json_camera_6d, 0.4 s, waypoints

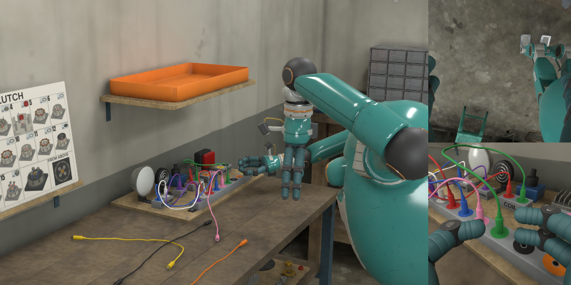R 90 96 2173, -98 16 -12, -17 -31 93, 27, tips 0 -22 130, 12 22 131, -12 22 131. L 177 85 1311, 0 96 26, 26 -25 93, 126, tips 0 75 145, 12 -74 147, -12 -74 147. Base. Camera 752, 0 -96 -26
{"right": {"position": [0.090, 0.096, 2.173], "rotation": [-0.107, -0.937, -0.333, -0.167, -0.314, 0.935], "gripper": 0.027, "thumb": [0.000, -0.022, 0.130], "index": [0.012, 0.022, 0.131], "middle": [-0.012, 0.022, 0.131]}, "left": {"position": [0.177, 0.085, 1.311], "rotation": [-0.965, -0.070, 0.253, 0.263, -0.254, 0.931], "gripper": 0.126, "thumb": [0.000, 0.075, 0.145], "index": [0.012, -0.074, 0.147], "middle": [-0.012, -0.074, 0.147]}, "base": [0.000, 0.000, 0.000]}

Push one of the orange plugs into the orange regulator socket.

{"right": {"position": [0.134, 0.087, 2.126], "rotation": [-0.192, -0.915, -0.354, -0.244, -0.305, 0.921], "gripper": 0.027, "thumb": [0.000, -0.022, 0.129], "index": [0.012, 0.021, 0.131], "middle": [-0.012, 0.021, 0.131]}, "left": {"position": [0.177, 0.085, 1.311], "rotation": [-0.965, -0.070, 0.253, 0.263, -0.254, 0.931], "gripper": 0.126, "thumb": [0.000, 0.075, 0.145], "index": [0.012, -0.074, 0.147], "middle": [-0.012, -0.074, 0.147]}, "base": [0.000, 0.000, 0.000]}
